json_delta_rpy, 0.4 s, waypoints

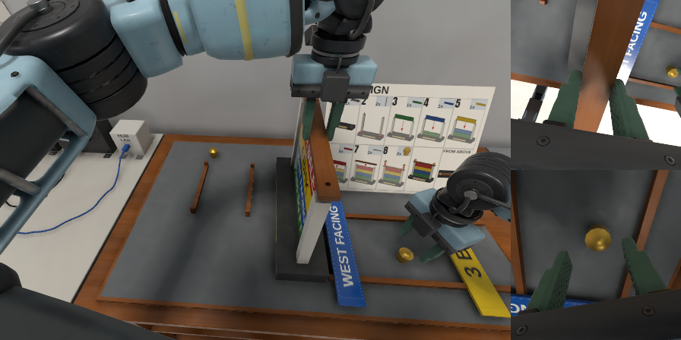R 507 -253 84, 1 0 -100, -85 -53 0, 52. L 537 1 312, -7 -2 -100, 20 -98 0, 29. Base. Head 15 46. Camera 188 21 560, 67 18 -72, 26 -97 0

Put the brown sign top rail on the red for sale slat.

{"right": {"position": {"x": -0.3, "y": 0.0, "z": -0.1}}, "left": {"position": {"x": -0.1, "y": 0.0, "z": -13.1}, "grip": 0.00}, "base": {"forward": 0.0, "left": -0.1, "turn_left": 0.0}}
